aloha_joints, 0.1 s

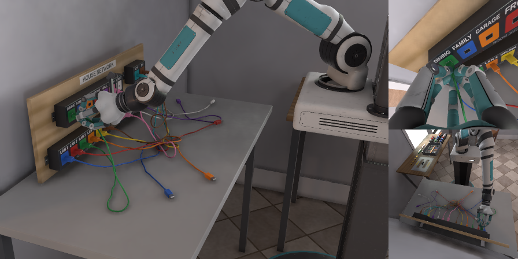R joints -31 50 93 -127 35 -32, 777 293 182, 90 0 -44, -44 0 -90, 3, tips 0 -14 144, 12 0 145, 5 6 145, -4 5 145, -11 -1 145. Torso joints 731. Base. Camera 77 1346 707, 28 -86 -41, -95 -32 3
[-0.535, 0.879, 1.617, -2.223, 0.616, -0.563, 0.02, 0.000, -0.014, 0.144, 0.012, 0.000, 0.145, 0.005, 0.006, 0.145, -0.004, 0.005, 0.145, -0.011, -0.001, 0.145, 0.731, 0.000, 0.000, 0.000]

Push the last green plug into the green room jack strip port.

[-0.523, 0.899, 1.569, -2.208, 0.595, -0.593, 0.28, 0.000, 0.018, 0.118, -0.031, 0.011, 0.099, -0.020, -0.028, 0.098, 0.021, -0.029, 0.097, 0.032, 0.009, 0.099, 0.731, 0.000, 0.000, 0.000]
